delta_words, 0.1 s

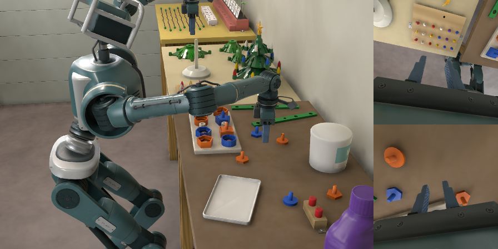R 263 798 1497, -1 100 1, -9 1 -100, 29. L 15 579 2083, -1 100 0, 9 0 -100, 40. Base. Camera 862, -1 45 89, 100 1 0

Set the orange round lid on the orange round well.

R right 10 down 3 near 13 tipaway 0 L right 0 tipaway 0 B500500500
